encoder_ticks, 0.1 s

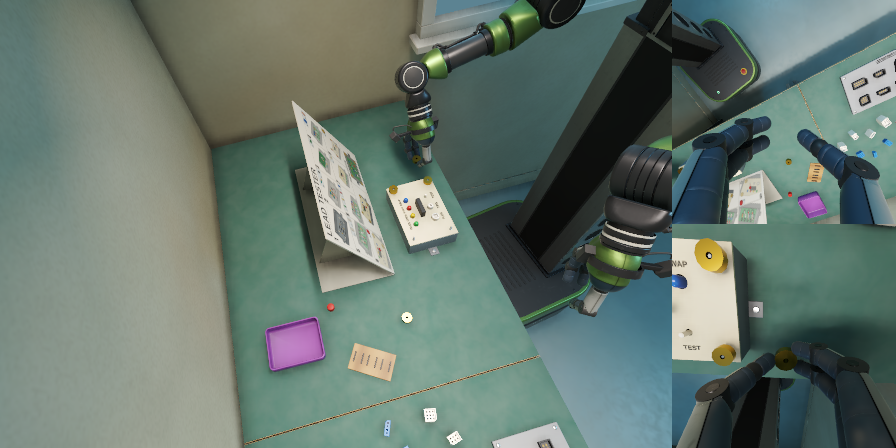R joints 8 -7 83 40 -84 74, 391 -192 74, 0 0 -100, 1 -100 0, 17, tips 0 -18 145, 12 16 146, -12 17 146. L joints 12 -17 124 -24 -75 -143, 388 329 269, 0 0 -100, 65 76 1, 29, tips 0 23 145, 12 -22 147, -12 -23 147. Torso joints 833. Base. Camera 810 422 926, -13 -51 -85, -92 38 -9
2136,1966,2993,2501,1088,2893,17,0,-18,145,12,16,146,-12,17,146,2181,1857,3462,1774,1195,422,29,0,23,145,12,-22,147,-12,-23,147,833,0,0,2048

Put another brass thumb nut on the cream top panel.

2002,2009,3016,2473,949,2830,2,0,-13,144,12,14,145,-12,13,145,2181,1859,3460,1774,1195,422,29,0,23,145,12,-22,147,-12,-22,147,833,0,0,2048
